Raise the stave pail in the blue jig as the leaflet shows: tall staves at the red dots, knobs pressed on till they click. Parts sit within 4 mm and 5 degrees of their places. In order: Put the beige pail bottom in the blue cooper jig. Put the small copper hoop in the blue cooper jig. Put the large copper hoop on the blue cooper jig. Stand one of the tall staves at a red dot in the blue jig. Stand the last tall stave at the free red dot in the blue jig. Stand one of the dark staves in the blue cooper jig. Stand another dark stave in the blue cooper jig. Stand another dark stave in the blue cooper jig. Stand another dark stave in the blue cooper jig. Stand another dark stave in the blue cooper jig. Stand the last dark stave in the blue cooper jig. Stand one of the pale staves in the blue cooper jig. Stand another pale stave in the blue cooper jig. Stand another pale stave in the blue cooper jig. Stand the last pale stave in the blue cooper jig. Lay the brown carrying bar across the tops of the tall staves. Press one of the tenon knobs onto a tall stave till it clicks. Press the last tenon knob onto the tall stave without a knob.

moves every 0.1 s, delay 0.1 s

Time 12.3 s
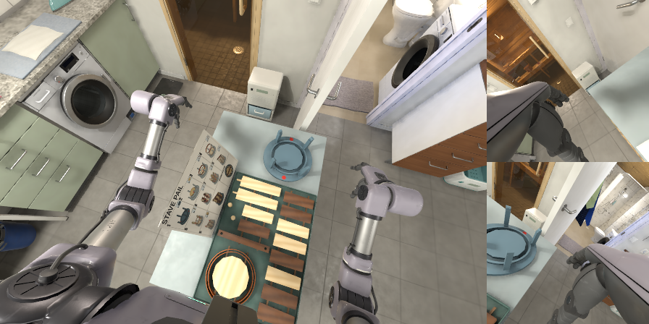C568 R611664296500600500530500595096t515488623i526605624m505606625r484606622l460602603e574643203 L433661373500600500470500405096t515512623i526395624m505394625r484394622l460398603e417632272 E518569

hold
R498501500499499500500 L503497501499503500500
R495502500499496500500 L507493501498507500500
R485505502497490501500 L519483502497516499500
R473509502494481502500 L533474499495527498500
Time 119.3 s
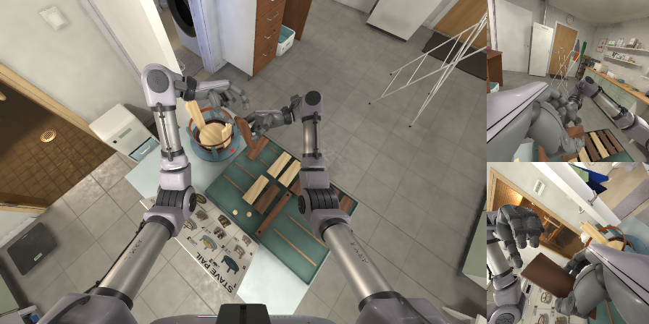C568 R505628329435509425430531564044t514517624i523576625m505576625r488543556l472539551e554623268 L497605333562562452435507425050t515486624i523420625m505420625r489460566l473462559e454621270 E500569

R500500500
hold
L500501499t500497500i500501500m500502500
L500503497501501500500t500494500i500505500m500505500
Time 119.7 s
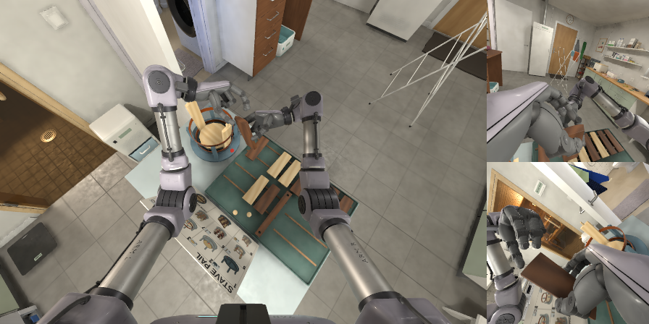C568 R505628329435508425430530564044t514517624i523576625m505576625r488543556l472539551e554623268 L497605333562562452435507425050t515485624i523420625m505421625r489460566l473462559e454621270 E500569

L500506495t500491500i499508500m500508500
L501509496501501499500t500489500i499510500m500510500
L503511498t500489500i499511500m500511500
L503511499500501500500t500490500i499511500m500511500
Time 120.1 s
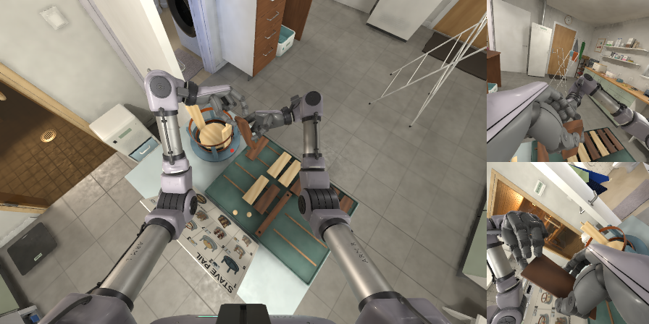C568 R505628329435508425430530564044t514517624i523576625m505576625r488543556l472539551e554623268 L498609332562562452434509426027t515473624i522431625m505432625r489460566l473462559e454624268 E500569

L503508499t500491500i499511500m500510500
L502505499t501493498i500503499m500504498
L501503499t500501500i500500501m500501500
Rt503514498l500501500 Lt501493498i500504499m500504499
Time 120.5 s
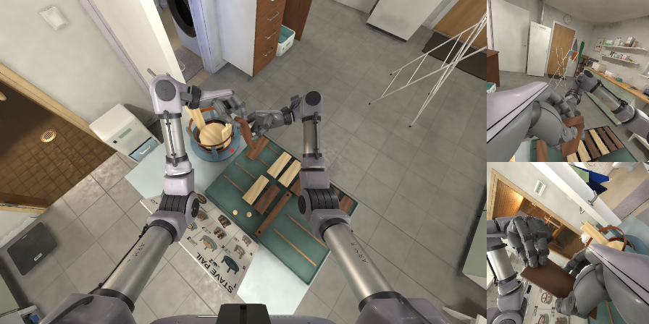C568 R505628329435508425430530564044t514517624i523576625m505576625r488543556l472539551e554623268 L499611331562562451433508426013t515467624i522438625m505439625r489460566l473462559e455624267 E500569

L500501500t502482494i499511497m500511497r500500497l500500498
Lt503470487i499516494m500515493
Lr500500497l500500497
Rt501511498i500494499m500496499 Lt503475490i499513495m500513494r500500497
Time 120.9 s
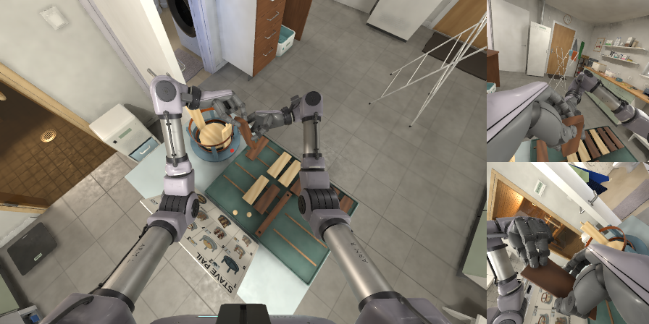C568 R505628329435508425430530564044t515517625i523576625m505576625r488543556l472540551e554623268 L499612331562562451433508426009t515465623i522441625m505441625r489460563l473462557e455624267 E500569

R500498501t500504500i500498500m500499500 L500498500t503477490i499512495m500512494l500500498
R500496501t500499500i500501500m500501500 L500497500t503479492i499511496m500511495r500500497l500500498
L500497500t503481493i499510497r500499497l500500498
Rt500499500i500501500m500501500 Lt502482494i499509497m500510496l500499498
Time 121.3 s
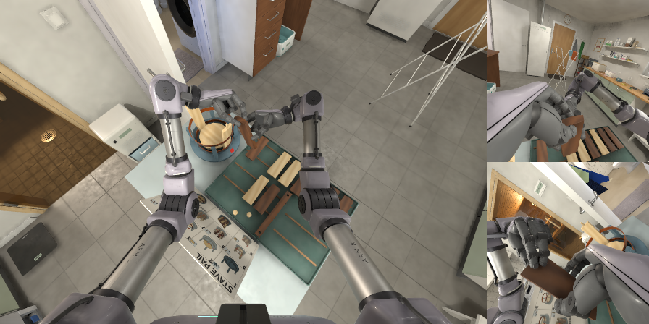C568 R505627330435508425430530565047t515515625i523578625m505578625r488543556l472540551e554623268 L499611331562562451433508426009t515465624i522441625m505441625r488459559l473462554e455624267 E500569

Ri500501500m500501500 Lt502483494m500509496r500499497l500499498
R501500501t500497500i500503500m500503500 Lt502484494i499508497r500499498l500499498
R505499506t501493500i501506500m500506500r500499503l500499502 Lt502485495m500508496r500499498l500499498
R510500512t500492500i501508500m500508500r500498506l500499504 Lt502486495i499507497r500499499
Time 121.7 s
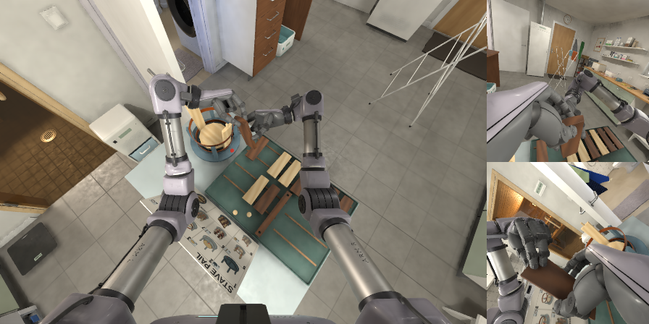C568 R506627330435508425430530564054t515512625i524581626m505581625r488542556l472540552e555622269 L498611331562562451433508426009t515465624i522440625m505441625r488458556l473461552e455624267 E500569

R514502519501501499500t500495500i500505500r500497507l500499504 L497497503500497502500t502485495i499508497l500499499
R515508522504502498500m500503500r500499506l500499505 L492492508499493504500
R507522519510503495500r500500504 L483485517496484508500t502483494i499509497m500509496
R499537514516505491500l500499503 L475481524493476512500t502482493
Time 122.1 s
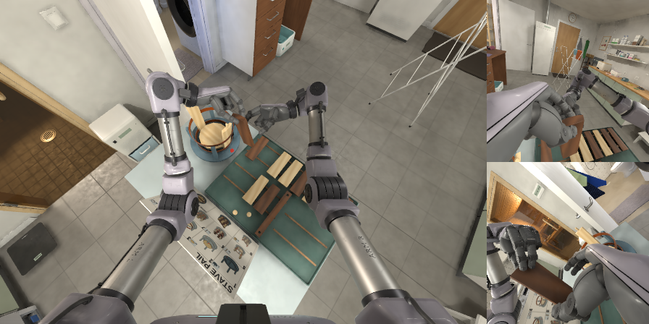C568 R511632339433515427432528568064t515507625i524586626m505586625r489540564l473539557e557615276 L495607335563565457442502418009t515465624i522440625m505441625r488457556l472460551e454623269 E500569

R494547510520505489500r500500502l500499502 L470482527491470512500
R494552508523504487500 L470486528490467509500
R497553508524503485500 L470493528490465506500
R499552508525501483500 L470498527490464505500
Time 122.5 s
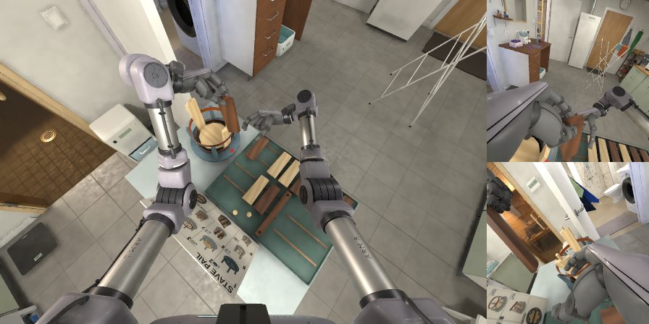C568 R509654343435548441440516579064t515507625i524586626m505586625r489540566l473538559e553618273 L483602348569569478485484402009t515465624i522440625m505441625r488457556l472460551e455618272 E500569

R502549507525499482500 L470504525490465503500
R504546507525497481500 L469508525491464502500
R507542506524495481500 L468514522492464502500
R509538506524494480500 L468518520493464503500
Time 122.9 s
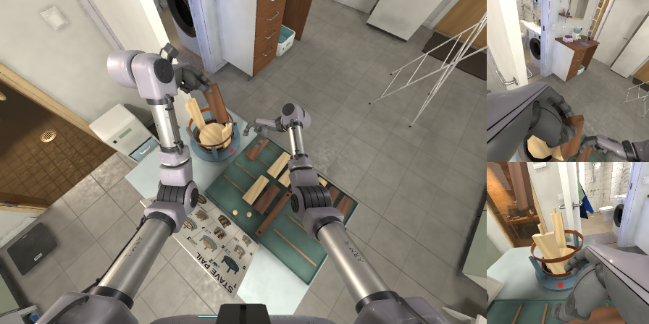C568 R511674347454579461440504580064t515507625i524586626m505586625r489540566l473538559e547623268 L470605359572570505534472410009t515465624i522440625m505441625r488457556l472460551e456618273 E500569

R511534506523492480500 L468523518494463504500
R511531505522491480500 L467528515495463505500
R511526505521490480500 L467532511497464507500
R511522505519490480500 L467536507498464509500
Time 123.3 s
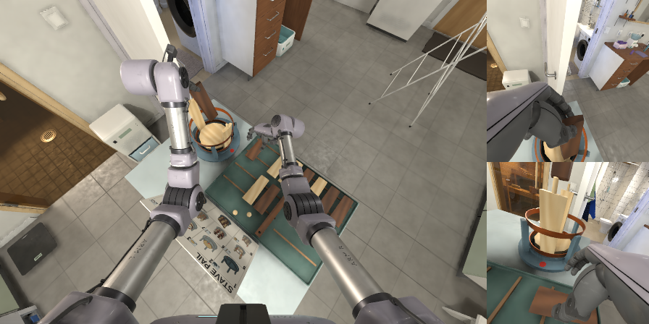C568 R517688350482597485430498572064t515507625i524586626m505586625r489540566l473538559e542626263 L455616366557575534575470442009t515465624i522440625m505441625r488457556l472460551e460620270 E500569

R509515504514492484500 L470536502499465512500
R507510503510494489500 L474535498501468515500
L482531496501477513500
R501502500502499498500 L489529495501486509500
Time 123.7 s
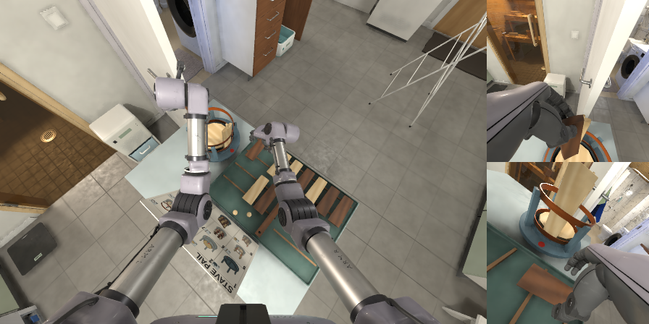C568 R521693352499600499424500565064t515507625i524586626m505586625r489540566l473538559e539628261 L443630367524582552597485480009t515465624i522440625m505441625r488457556l472460551e466624264 E500569

L493530497501493505500
L496535499
L496537501t501482494i499510497m500510496
L495536502500500502500
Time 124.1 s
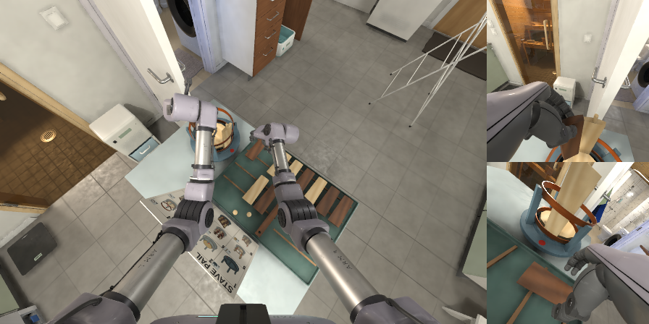C568 R521693352500600500424500565064t515507625i524586626m505586625r489540566l473538559e539628260 L441643366517583554598489485009t515465624i522440625m505441625r488457556l472460551e465628260 E500569

L494534503
L495532503501500502500
L497522502501500502500t501484494i499508497m500509495
L499512501t501485495i500507498m500508496
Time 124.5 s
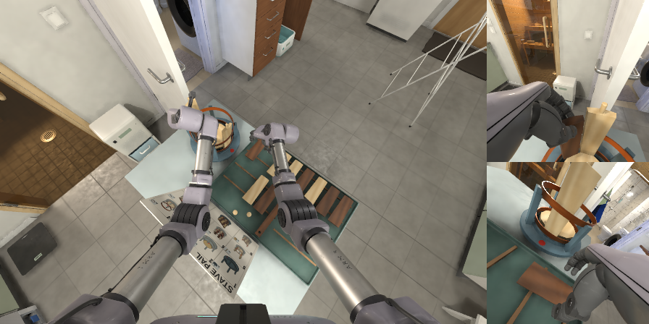C568 R521693352500600500424500565064t515507625i524586626m505586625r489540566l473538559e539628260 L439656368515583554599492485009t515465624i522441625m505441625r488457556l472460551e463630258 E500569

L499504501t501486495
hold
hold
hold
R499502500500499500500t500503500i500497500m500497500 L501504504
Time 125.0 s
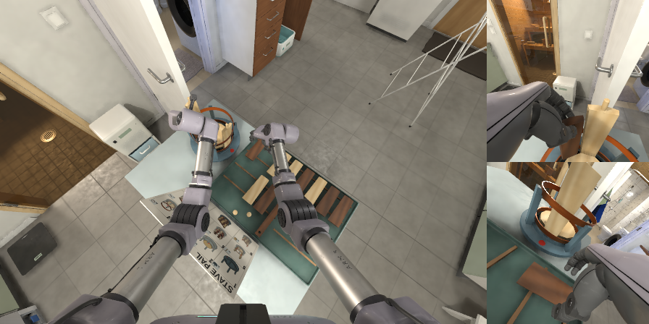C568 R521693352500600500424500565064t515507625i524586626m505586625r489540566l473538559e539628260 L439657368514583555599493485010t515465624i522440626m505441625r488457556l472460551e462630258 E500569

R498505501i500498500m500498500 L501508508501501501500
R498506501501498500500t501513499i500494500m500493499r500500498l500500498 L500510507
R499507500t500501500i500499500m500499500r500500499l500500501 L499508503
R500511499500499500500r500500501l500500501 L496507500
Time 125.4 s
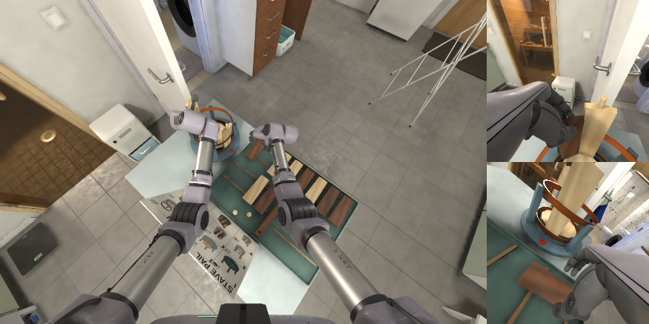C568 R520694353500600500422500563052t515515624i524582626m505582625r489540565l473538558e540627261 L439660370514582555599494485010t515465624i522440626m505441625r488457556l472460551e461630259 E500569

R500514500r500500501l500500501 L494506500
R500514501 L497506501
R499512501 L501507501
R500511500 L503509501500500499500
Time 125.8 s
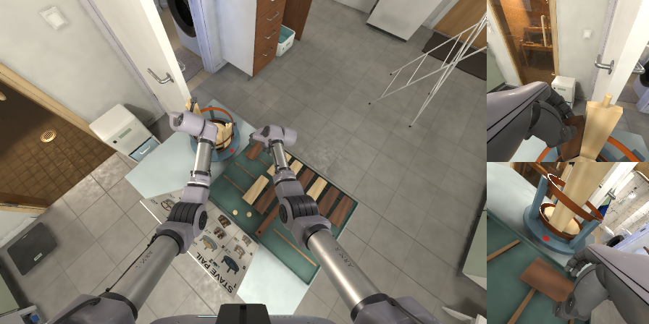C568 R520700353500600500422500563058t515510625i524583626m505583625r489540566l473538560e541625264 L437663370514582555599494485009t515465624i522440626m505441625r488457556l472460551e460630259 E500569

R500509499 L503511500499500498500
R500506500 L500512501499500498500
R500504500 L498513502500500498500
L498509501500500498500
